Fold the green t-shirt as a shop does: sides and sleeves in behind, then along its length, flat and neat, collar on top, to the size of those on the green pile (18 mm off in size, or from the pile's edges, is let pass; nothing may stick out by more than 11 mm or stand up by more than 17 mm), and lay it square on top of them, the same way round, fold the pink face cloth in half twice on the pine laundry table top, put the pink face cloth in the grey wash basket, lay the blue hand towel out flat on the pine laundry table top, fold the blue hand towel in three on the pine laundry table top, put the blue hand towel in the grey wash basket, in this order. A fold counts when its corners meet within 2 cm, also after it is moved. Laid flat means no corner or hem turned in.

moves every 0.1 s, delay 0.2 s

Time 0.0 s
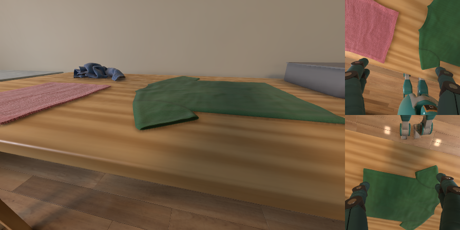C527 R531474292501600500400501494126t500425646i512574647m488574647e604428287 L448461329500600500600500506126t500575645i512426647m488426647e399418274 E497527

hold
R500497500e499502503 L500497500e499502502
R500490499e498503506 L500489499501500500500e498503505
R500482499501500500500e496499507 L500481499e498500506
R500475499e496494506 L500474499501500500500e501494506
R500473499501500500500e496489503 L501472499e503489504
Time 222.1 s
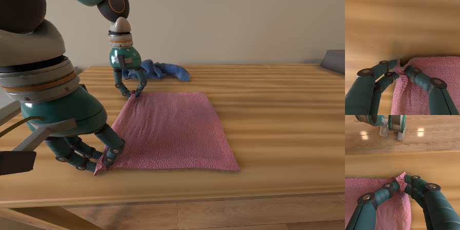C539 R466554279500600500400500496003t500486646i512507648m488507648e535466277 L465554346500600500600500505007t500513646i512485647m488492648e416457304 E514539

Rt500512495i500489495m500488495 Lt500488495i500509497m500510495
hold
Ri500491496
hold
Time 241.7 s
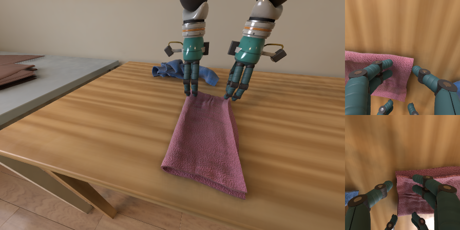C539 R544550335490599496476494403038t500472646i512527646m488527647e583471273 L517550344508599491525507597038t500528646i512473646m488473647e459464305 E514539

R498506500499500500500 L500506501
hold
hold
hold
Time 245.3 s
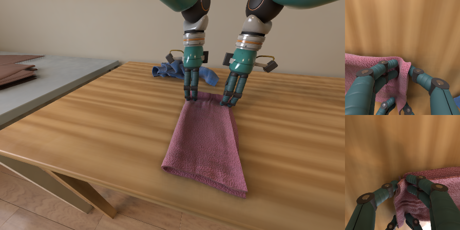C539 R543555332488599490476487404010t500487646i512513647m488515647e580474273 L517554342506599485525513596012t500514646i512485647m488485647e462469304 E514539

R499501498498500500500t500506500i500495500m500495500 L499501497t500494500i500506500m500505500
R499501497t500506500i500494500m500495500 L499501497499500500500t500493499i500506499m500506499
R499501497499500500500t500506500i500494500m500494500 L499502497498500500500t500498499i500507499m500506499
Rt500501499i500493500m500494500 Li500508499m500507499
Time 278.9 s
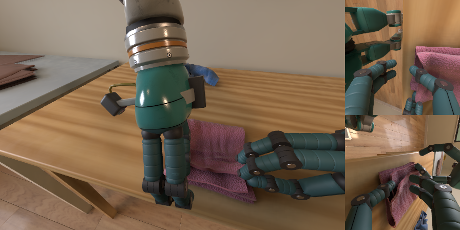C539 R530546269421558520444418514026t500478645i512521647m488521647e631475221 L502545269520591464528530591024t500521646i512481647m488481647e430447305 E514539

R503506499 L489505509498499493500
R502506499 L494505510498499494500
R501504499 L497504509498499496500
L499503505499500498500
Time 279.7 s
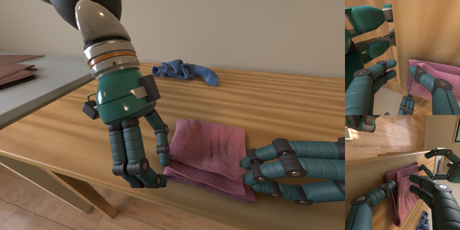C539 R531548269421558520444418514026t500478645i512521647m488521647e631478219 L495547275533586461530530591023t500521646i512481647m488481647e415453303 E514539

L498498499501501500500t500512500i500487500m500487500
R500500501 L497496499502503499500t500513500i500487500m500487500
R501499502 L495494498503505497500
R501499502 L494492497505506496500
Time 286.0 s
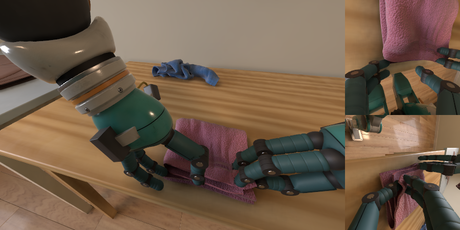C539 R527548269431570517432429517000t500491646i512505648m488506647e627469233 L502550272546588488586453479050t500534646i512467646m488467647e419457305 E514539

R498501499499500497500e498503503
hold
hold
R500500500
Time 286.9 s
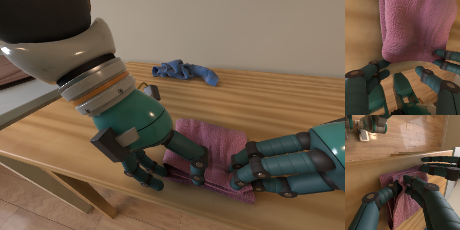C539 R526549269435574516428433518000t500491646i512505648m488506647e626471234 L502550272546588488586453479050t500534646i512467646m488467647e419457304 E514539

R500505501 L500501500
R500504500 L500501500i500500501
hold
hold
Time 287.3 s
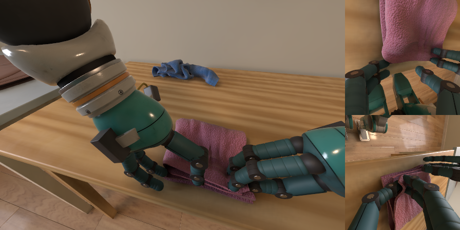C539 R526551269435574516428433518000t500491646i512505648m488506647e625472235 L502550272546588488586453479050t500534646i512467646m488467647e419457304 E514539

hold
R501500500
R503500500 L501501500i500498500
R504501499
R505501499
R505500499
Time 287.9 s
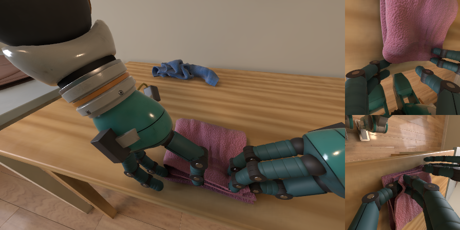C539 R527551269435574516428433518000t500491646i512505648m488506647e626472234 L502550272546588488586453479049t500534646i512468647m488467647e419457305 E514539

R505500499 Li500497500
R505500499
R504500499
hold
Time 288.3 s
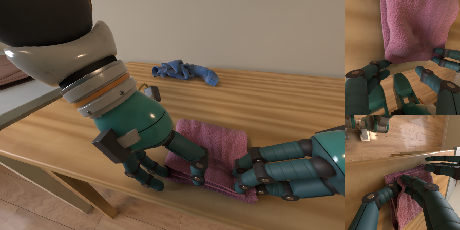C539 R529551269435574516428433518000t500491646i512505648m488506647e627470233 L502550272546588488586453479049t500534646i512468646m488467647e419457305 E514539

Li500497501
hold
Li500496501
L500500500500500501500t500496500i500502501m500504500
R500499500 L499501500501500503500t500495500i500504500m500505500
R500497500 L499502501502500504500t500495500i500505500m500505500
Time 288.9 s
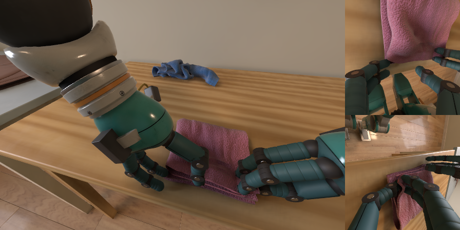C539 R529551269435574516428433518000t500491646i512505648m488506647e627470233 L502550272545589488586453479049t500534646i512468647m488468647e419457305 E514539

R500496501 L499503500501500505500t500495500i500505500m500505500
R500495502 L498503500501500506500t500495500i500505500m500505500
R500493503 L498502501502500506500t500498500i500501500m500502500e516492502
R499492503 L499502501502500506500t500496499i500502500m500503500
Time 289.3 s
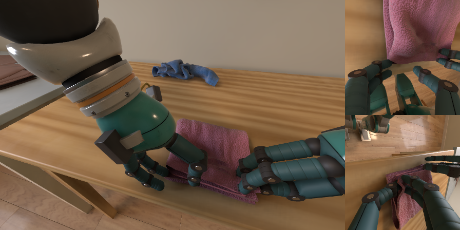C539 R529550269435574516428433518000t500491646i512505648m488506647e627468233 L502551272539591490589459478038t500528646i512474646m488473647e424456306 E514539

R499492504 L499502501501500506500t500498500
R499493506 L499502500501500506500t500496499i500502500m500503499
R500493507 L500501500502500506500t500494499i500504500m500505499
R500493507 L501501500502500505500t500499500i500499500m500501500
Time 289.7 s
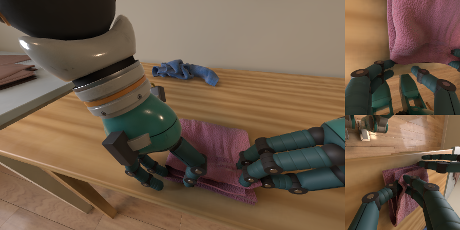C539 R529546271435574516428433518000t500491646i512505648m488506647e626466234 L501552273530595492592469477030t500524645i512478646m488476646e430453306 E514539

R501493508 L502501500501496504500t500501501i500498501
R500495509 L502501501500491503500t500503501i500497501
R500497506 L502501502500489502500i500497501
L501501502500489501500i500497501
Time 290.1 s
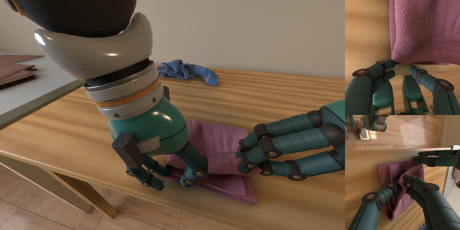C539 R529544274435574516428433518000t500491646i512505648m488506647e626463235 L501552273524597495595475480027t500523645i512479646m488478646e435453307 E514539

L501501502501489501500
L501501502501489502500i500496501
L502501501500489502500e506502501
L502501501500490502500i500496501
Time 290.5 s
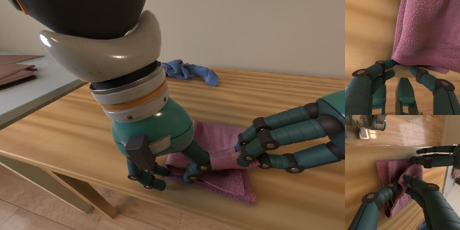C539 R529543275435574516428433518000t500491646i512505648m488506647e626463235 L502553274523597500597477497029t500524646i512478646m488478646e435455307 E514539

L501501501500494505500i500496501
L502502501499498509500
L502502501499500510500
L502502501499500510500i500496501
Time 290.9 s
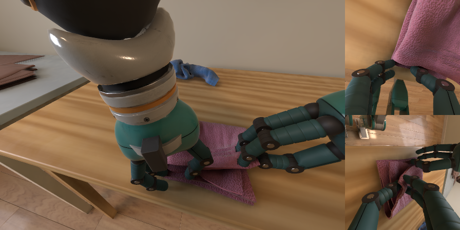C539 R529543275435574516428433518000t500491646i512505648m488506647e626463235 L502553274516599502598484508029t500524646i512478646m488478646e441454307 E514539

L501503501499500510500
L501503500499500510500
hold
hold
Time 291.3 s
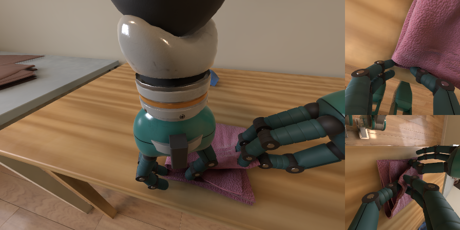C539 R529543275435574516428433518000t500491646i512505648m488506647e626463235 L503553274501600500600499509029t500524645i512477647m488478646e450453306 E514539

L499503500500500501500i500501500
Li500502499
Li500503499
L499503500500501499500t500506500i500498499m500495500
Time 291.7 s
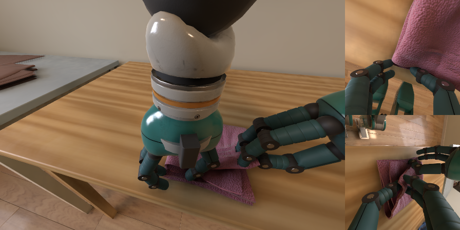C539 R529543275435574516428433518000t500491646i512505648m488506647e626463235 L503553274498600500600502509030t500524645i512474647m488478646e451453306 E514539

R500499501 L498501500500504493500t500517500i500488500m500486500
L498499499500506487500t500520500m500487500e476500503
R501497502 L500497498500508484500t500519500
R502496502 L500496497500508484500t500512500i500496500
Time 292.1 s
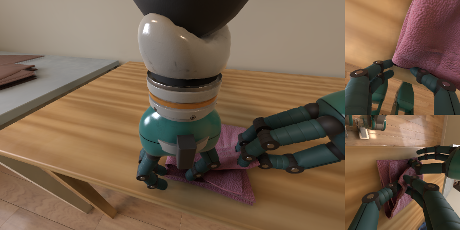C539 R529543275435574516428433518000t500491646i512505648m488506647e626463235 L503553274505600500600495505043t500531645i512470646m488470647e446453307 E514539

R502495503 L501496498500504487500t500501500
R502495504 L501497500499500490500t500495500
R502494505 L502498501t500493500
R502495504 L503499500500499498500t500494500
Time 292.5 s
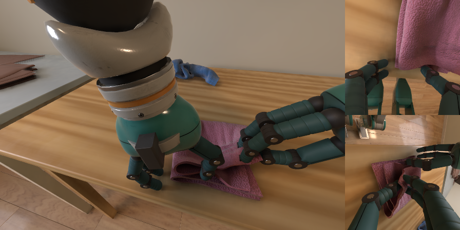C539 R530541276435574516428433518000t500491646i512505648m488506647e626461235 L504551274528596499596472498061t500543645i512464647m488464646e433455307 E514539

R502497502 L504500500
R501498501 L503500500500498500500
hold
hold
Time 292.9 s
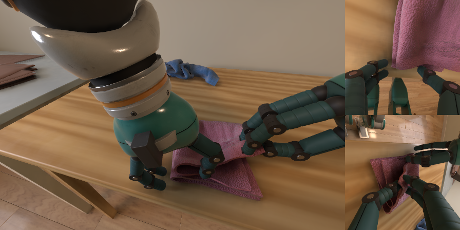C539 R531539278435574516428433518000t500491646i512505648m488506647e626460234 L505551274529596500596471499056t500537645i512464647m488464646e433456307 E514539

L500501500500500503500
L501502500500500507500
L502502501500499508500e523491499
L502502500500499508500
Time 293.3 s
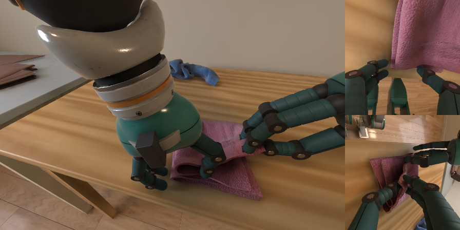C539 R531539278435574516428433518000t500491646i512505648m488506647e626460234 L505551274524597500597476500056t500537645i512464647m488464646e437455307 E514539

L501502500500500508500
L501503500500500508500
L502503501500499508500
L502502501500499508500
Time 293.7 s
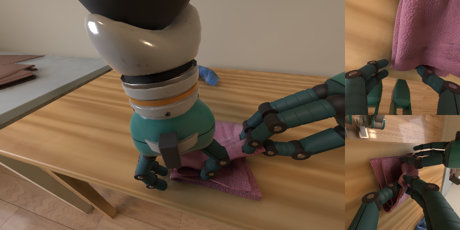C539 R531539278435574516428433518000t500491646i512505648m488506647e626460234 L506552274513599500599487501056t500537645i512464647m488464646e446453307 E514539

L501501500500500505500
Lt500500501
hold
hold
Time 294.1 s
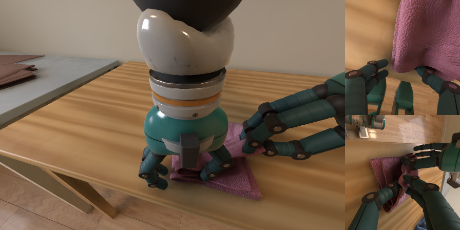C539 R531539278435574516428433518000t500491646i512505648m488506647e626460234 L506553274505600500600495501055t500537645i512464647m488464646e450452306 E514539

L500499501501503507500
L501497503501507513500
L502498504500512510500
L501500505500515505500
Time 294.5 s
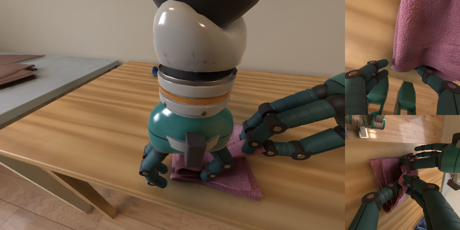C539 R531539278435574516428433518000t500491646i512505648m488506647e626460235 L506551275494600501600506494056t500537646i512464647m488464646e455450305 E514539

L500501504500514502500e505496498
L500501503500511501500
L500501501500506500500
hold
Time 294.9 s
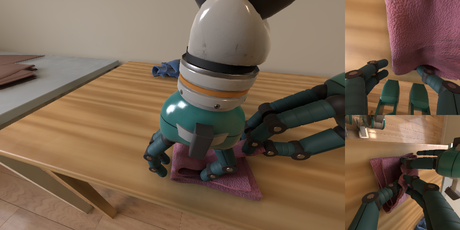C539 R531539278435574516428433518000t500491646i512505648m488506647e626460234 L507552276492600502597508476056t500537646i512464647m488464646e458449304 E514539

L499501500
hold
Lt500496500i500504500m500504500
L501501500500500501500t500495500i500505500m500505500
L502501499t500495500
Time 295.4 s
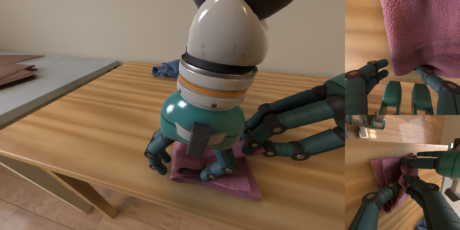C539 R531539278435574516428433518000t500491646i512505648m488506647e626460234 L506551276493600502597508476053t500536646i512466647m488465646e458449304 E514539

L502501499501500502500t500494500i500505500m500505500
L502501499t500494500i500505500m500505500
L503501499t500494500i500505500m500505500
L503502500500500501500t500497499i500502500m500502500
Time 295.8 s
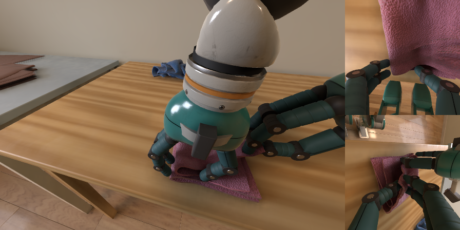C539 R531539278435574516428433518000t500491646i512505648m488506647e626460234 L508551276491600502597509476042t500530646i512471647m488471647e460449304 E514539

L502502500t500493498i500505499m500504499
L502502500500500500500t500490497i500507498m500507498
L500502500499500496500m500507499
L499503500498500491500t500494499i500505499
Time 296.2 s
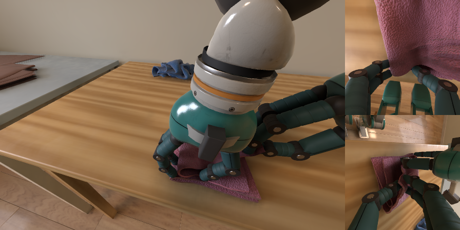C539 R531539278435574516428433518000t500491646i512505648m488506647e626460234 L509552276490600502596510476032t500524644i512475646m488475646e461450303 E514539

L498503500497500489500t500499500i500502500
L498503500497500489500t500501501i500501501
L498503500498500492500i500500501m500500501
L499503499498500495500t500502502i500499501m500499501
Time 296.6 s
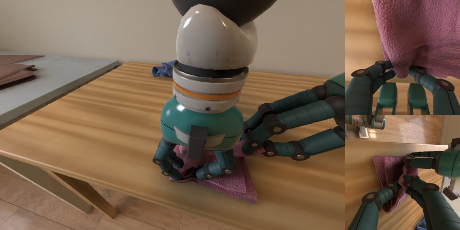C539 R531539278435574516428433518000t500491646i512505648m488506647e626460234 L509553276505600499597495475023t500520643i512479645m488479645e452452306 E514539

L500502499499500497500
hold
Li500499501
hold
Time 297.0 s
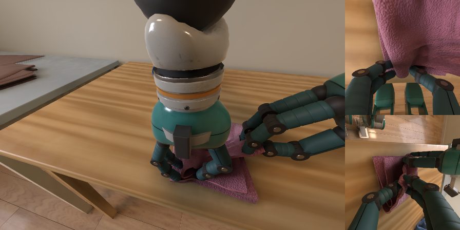C539 R531539278435574516428433518000t500491646i512505648m488506647e626460234 L508553276510599498596489475024t500521645i512479646m488479646e448452306 E514539

hold
L501502500t500504501i500496501m500496501
L502502499500500501500t500510501i500491501m500491501
L503502499500500502500t500514501i500487501m500487501
L503503499500500502500t500513500i500487501m500487501
L503503499t500511500i500487501m500488501
L503502499500500502500t500508500i500488501m500489501
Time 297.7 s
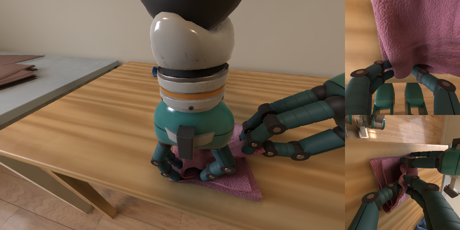C539 R531539278435574516428433518000t500491646i512505648m488506647e626460234 L509553275509600498596491475038t500529646i512474646m488474646e450452306 E514539

L502503500t500506500i500489501m500489501
L502503500i500490501
L502503500500500501500i500491501m500492500
L501503500t500502500i500496501m500496500
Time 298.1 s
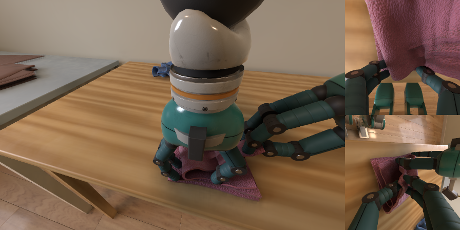C539 R531539278435574516428433518000t500491646i512505648m488506647e626460234 L511553275507600498597493475053t500537645i512467646m488467646e453452306 E514539

L500503500t500496500i500503500m500503500
Lt500492499i500507500m500507500
Lt500490499i500508500m500509500
hold
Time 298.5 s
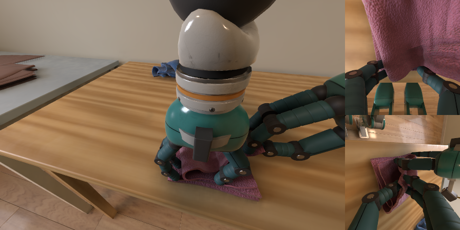C539 R531539278435574516428433518000t500491646i512505648m488506647e626460234 L511553275506600498597494475052t500536645i512466646m488466646e454452305 E514539

Li500505500
Li500504500m500504500
Lt500499500
Lt500499500
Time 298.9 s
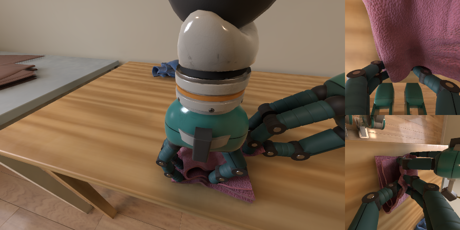C539 R531539278435574516428433518000t500491646i512505648m488506647e626460234 L511553275506600498597494475039t500529644i512473646m488473646e454452306 E514539

Lm500501500
Lt500500501i500500501
R501500502 L500502500501500502500
R503499504 L500502500501500503500t500501501m500500501
R504499505 L500503500501500503500
R504499505 L500503500501500503500t500500501
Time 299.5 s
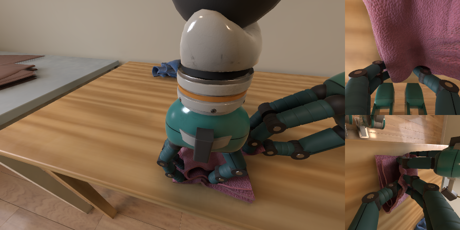C539 R532539279435574516428433518000t500491646i512505648m488506647e626460234 L511553275504600499597496475039t500529645i512474646m488474646e455452305 E514539

R502499504
R501500502
Li500501500m500501500
R500500500 Lt500499500
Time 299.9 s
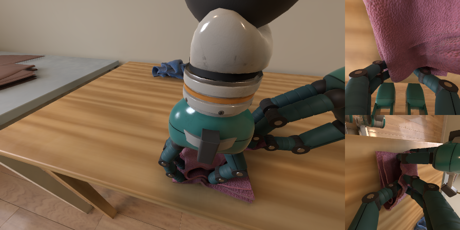C539 R532539280435574516428433518000t500491646i512505648m488506647e626460234 L511553275502600500597498475038t500529646i512474646m488474647e456452305 E514539

hold
L500503500t500501500i500499500m500499500
L501503500t500508500i500491500m500492500
L502503500t500514500i500484500m500485500
L503503499t500516500i500483500m500483500
L503503499t500515500i500484500m500484500e507499498
L503503499t500513500i500487500m500488500
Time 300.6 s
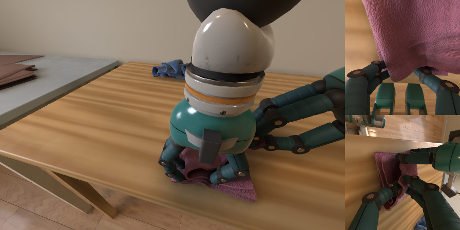C539 R532539280435574516428433518000t500491646i512505648m488506647e626460234 L512553275502600500597498475052t500535645i512466646m488466647e457452305 E514539

L503502499500500501500t500513500i500488500m500489499
L503502499t500511500m500496500
L503502500t500508500i500496500m500502500
Lt500496500i500503500
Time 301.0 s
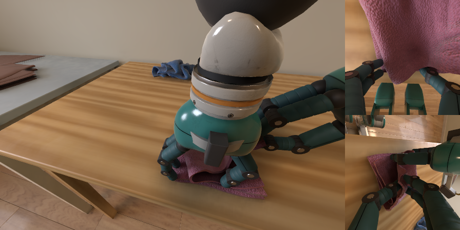C539 R532539280435574516428433518000t500491646i512505648m488506647e626460234 L513553274502600500597498475077t500546645i512452646m488452646e459452304 E514539

L502502499t500489500i500508500m500506500
Lt500486500i500511500m500507500
hold
Lt500491500i500506500m500505500
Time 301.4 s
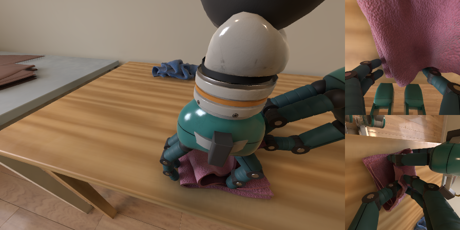C539 R532539280435574516428433518000t500491646i512505648m488506647e626460234 L514553274502600500597498475069t500543645i512456646m488457646e459452304 E514539

Li500504500m500504500
hold
hold
Li500502500
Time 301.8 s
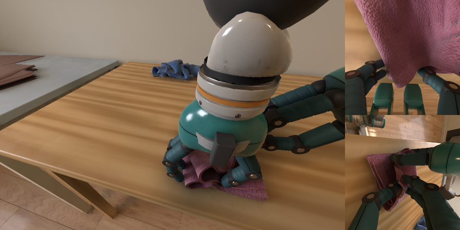C539 R532539280435574516428433518000t500491646i512505648m488506647e626460234 L514553274502600500597498475058t500537645i512462646m488462646e459452304 E514539

L498498499
L497492497t500498500i500501500
L496485493500499501500
L495478491499498499500
L493476493499495497500t500505501i500497500m500498500
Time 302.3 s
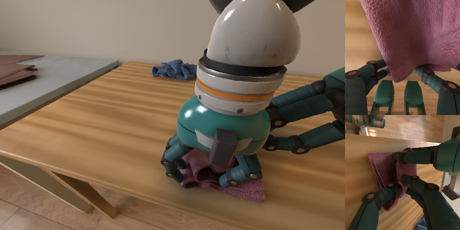C539 R532539280435574516428433518000t500491646i512505648m488506647e626460234 L513550272502600499597498476055t500535645i512463646m488462646e459449304 E514539

L491480498498492496500t500510501i500493500m500494500
L490482502497491494500
L488484505497491494500m500495500
L485486507497491494500
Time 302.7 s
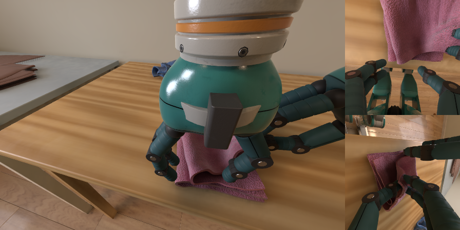C539 R532539280435574516428433518000t500491646i512505648m488506647e626460234 L509539272510599497599490488069t500544646i512458646m488458647e449444304 E514539

L483488509496491494500
L481490512496491494500e458494497
L479493514497491494500
L481495514498492495500
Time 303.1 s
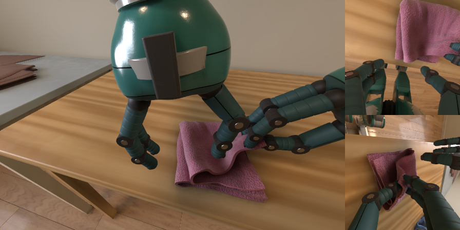C539 R532539280435574516428433518000t500491646i512505648m488506647e626460234 L502534276520598494598480502071t500545646i512457646m488456646e432441304 E514539

L485498512498494496500
Re499496502 L491500508498496498500
hold
L500500501
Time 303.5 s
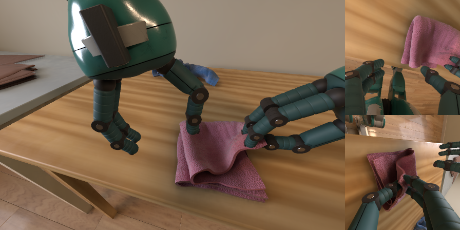C539 R532539280435574516428433518000t500491646i512505648m488506647e626459234 L496533281525597493596476511071t500545646i512457646m488456646e418441302 E514539

hold
hold
R500501499 L500500500501501499500t500492500i500509500m500509500
R500501498 L501500500501502499500t500489500i500512500m500512500
R501502497501500502500 L502501500501504498500t500488500i500512500m500512500
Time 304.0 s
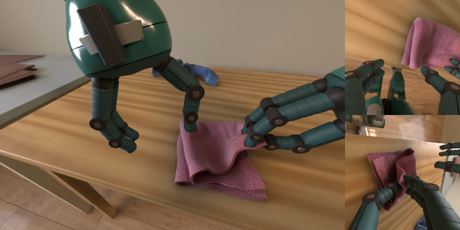C539 R532539280435574516428433518000t500491646i512505648m488506647e626459234 L496533281525596494596475510069t500544646i512457646m488457647e418441301 E514539

R501502496501500503500 L504501500501506497500t500488499i500512500m500512500
R501502495501501503500 L506500499501507496500t500488499i500512500m500512500
R501503494501500503500 L508500499501507496500t500487500i500512500m500512500
R501504493501500504500 L509501498502507496500t500499500i500501500m500501500
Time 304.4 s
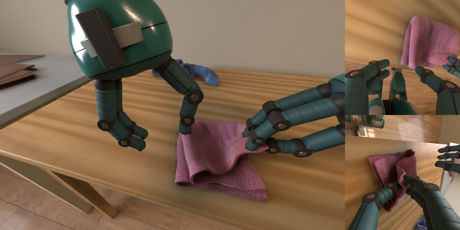C539 R532539278433572517430431518000t500491646i512505648m488506647e627460232 L497533281528596493596472503044t500531646i512470647m488470647e417442302 E514539

R502504494501500504500 L510501497502508496500t500496499i500503499m500503499
R501503493501500504500 L512501497502508495500t500499500i500501500m500501500e507501502
R501503493501500504500 L513501497501508495500t500494499i500504499m500504499e508501502
R501503494501500503500 L514501497501508496500t500493498i500505499m500506499
